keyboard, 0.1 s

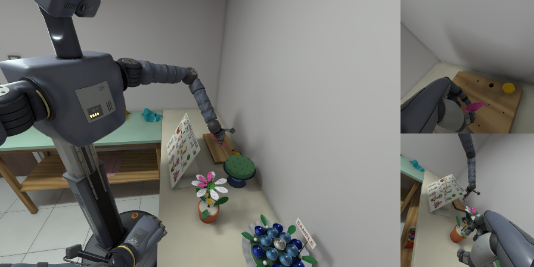R -119 551 295, 16 91 39, 35 -42 84, 18, tips 15 24 124, 15 70 125, 6 44 74, -10 40 66, -22 39 59. L 170 666 956, 11 99 6, -35 10 -93, 5, tips 15 -32 124, 15 -61 125, 7 -44 71, -10 -40 63, -21 -39 57. Base. Camera 802, 2 53 85, 100 -5 0

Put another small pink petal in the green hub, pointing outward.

R> x1 L> d2 r15 s13 i1 e6 j1 x5
